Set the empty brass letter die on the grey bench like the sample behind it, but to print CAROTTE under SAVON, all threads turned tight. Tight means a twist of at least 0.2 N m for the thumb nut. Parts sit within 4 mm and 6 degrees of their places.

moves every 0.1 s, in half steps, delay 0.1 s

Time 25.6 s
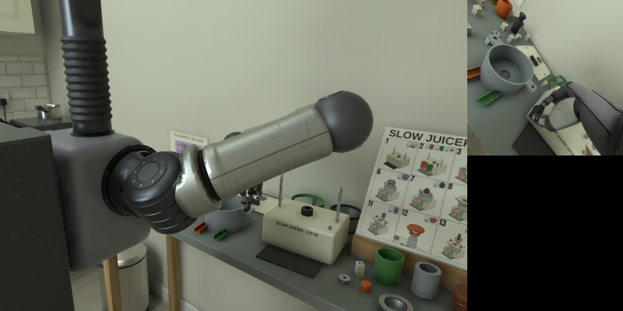C516 R510592454500600500551500586006t513525604i513551605m506538553r491536547e538521375

hold
hold
B500501501
B503507505
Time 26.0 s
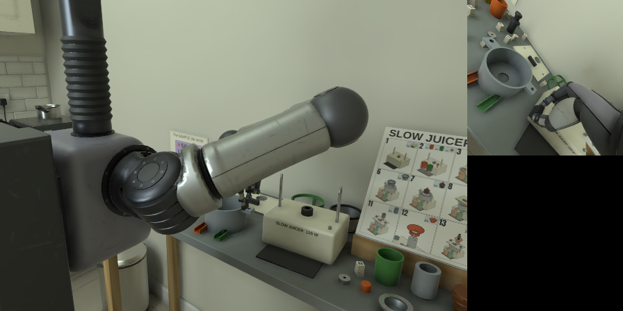C516 R509591454500600500552500586006t513525604i513551605m506538553r491536547e538521375

B506518512
B510530520
B514540528
B517548534
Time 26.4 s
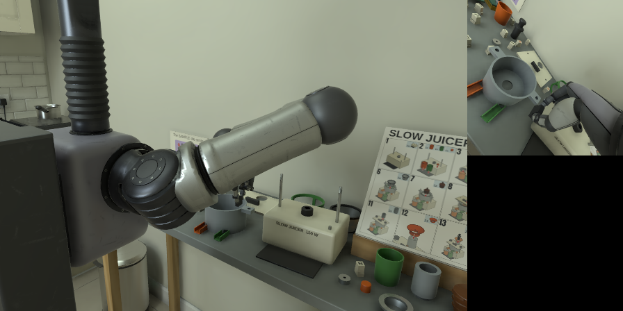C516 R501591465499600501548500588006t513525604i513551605m506538553r491536547e531521392

B519555539
B520560542
B520563544
B520563544
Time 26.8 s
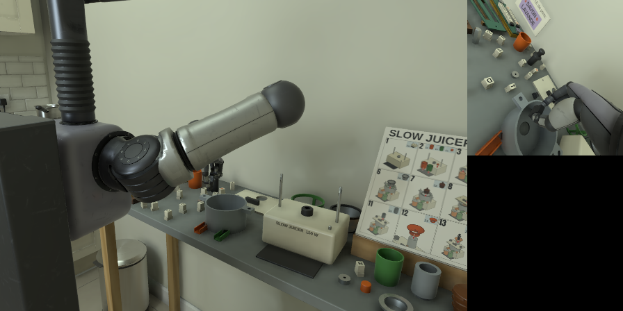C516 R476591494499600500537500593006t513525604i513551605m506538553r491536547e514521425

B520561543
B519557540
B517551536
B514543530
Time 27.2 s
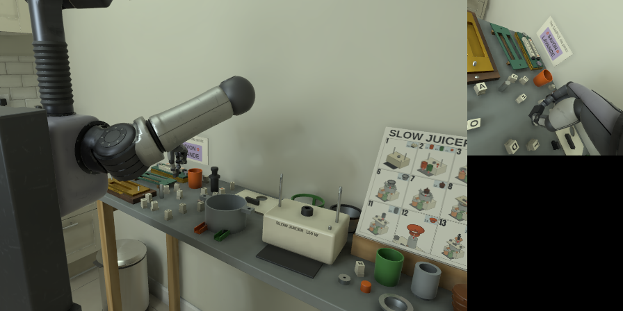C516 R446592521500600500526500597006t513525604i513551605m506538553r491536547e493521456

B511534524
B508523516
B505512508
hold
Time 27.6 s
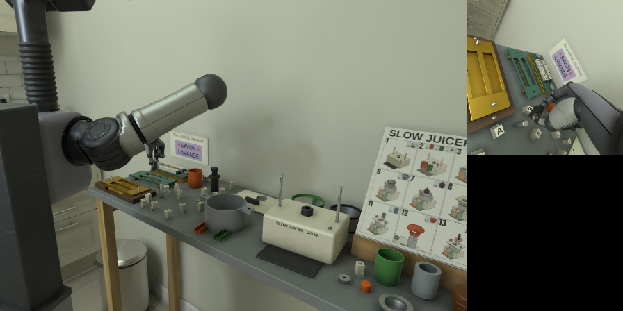C516 R428591533500600500519500598006t513525604i513551605m506538553r491536547e483521468

hold
hold
hold
hold
